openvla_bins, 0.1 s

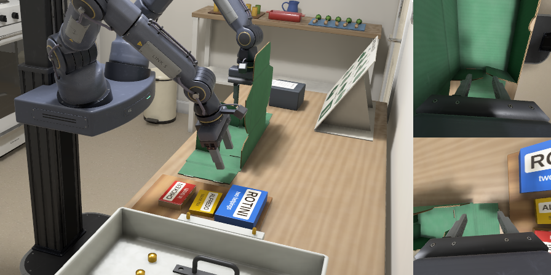R 47 46 1335, 28 77 58, -31 64 -70, 70. L 125 -110 1665, -4 92 39, -94 -17 30, 47. Base. Camera 644, 6 -91 -40

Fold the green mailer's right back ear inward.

140 133 131 132 131 123 163 128 128 128 128 128 128 111 128 128 128
